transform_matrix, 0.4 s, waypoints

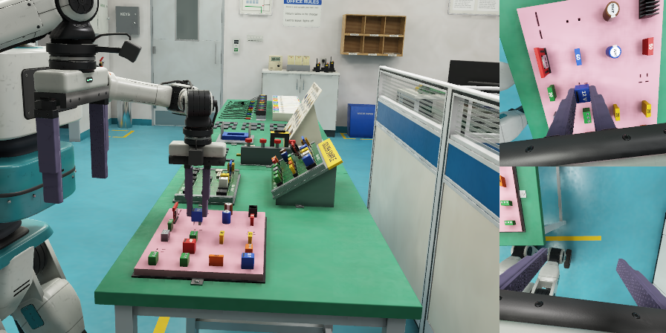R 360 -301 1061, 0 0 -100, 0 -100 0, 128. L 408 167 868, 0 0 -100, 99 16 0, 25. Base. Camera 753 -1013 1280, -18 96 -24, 98 19 3
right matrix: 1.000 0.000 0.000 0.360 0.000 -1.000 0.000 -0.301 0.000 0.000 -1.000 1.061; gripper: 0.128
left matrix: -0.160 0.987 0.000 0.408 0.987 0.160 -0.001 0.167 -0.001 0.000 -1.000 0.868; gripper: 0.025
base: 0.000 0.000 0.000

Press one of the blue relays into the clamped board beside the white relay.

left matrix: -0.159 0.987 -0.002 0.406 0.987 0.159 -0.001 0.217 0.000 -0.002 -1.000 0.914; gripper: 0.000
